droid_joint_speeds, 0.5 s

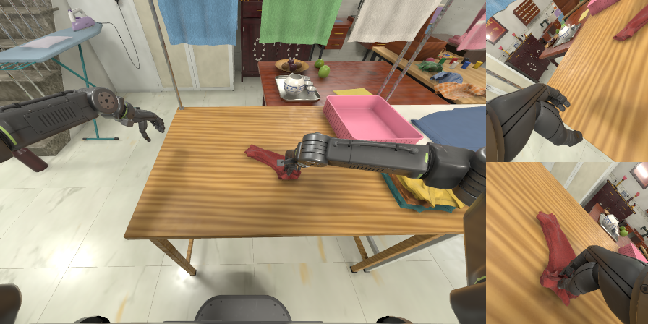R joints 86 48 -103 113 49 -65 74, 524 -159 821, -7 -1 -100, 100 4 -7, 0, tips 13 32 105, 18 45 106, 1 42 106, -11 38 102, -23 39 92. L joints 99 54 -110 74 109 -43 -17, 636 320 893, 0 0 -100, -87 50 0, 46, tips 12 -10 105, 18 -69 105, 3 -69 105, -11 -69 102, -23 -71 92. Torso joints 638. Base. Head 0 48. Camera 133 1 1306, 67 0 -75, 0 -100 0

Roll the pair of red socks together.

[0.05, -0.18, 0.02, -0.42, 0.61, -0.07, -0.46, 0.99, 0.000, 0.000, 0.000, 0.000, 0.000, 0.000, 0.000, 0.000, 0.000, 0.000, 0.000, 0.000, 0.000, 0.000, 0.000, -0.01, 0.00, 0.00, 0.00, 0.00, 0.01, 0.00, 0.43, 0.000, 0.000, 0.000, 0.000, 0.000, 0.000, 0.000, 0.000, 0.000, 0.000, 0.000, 0.000, 0.000, 0.000, 0.000, 0.003, 0.000, 0.000, 0.000, 0.00, 0.00]
